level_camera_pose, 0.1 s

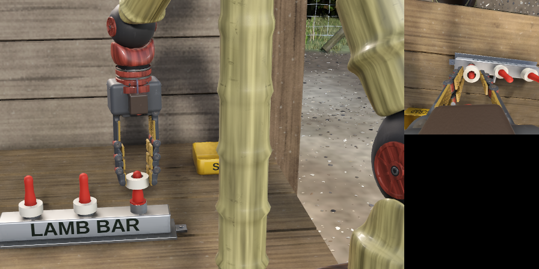R -121 480 1169, 0 100 -1, -96 0 -27, 42. Camera 604, 0 33 95, 100 0 0
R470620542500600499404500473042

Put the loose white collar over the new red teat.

R470628542500600500404500473034
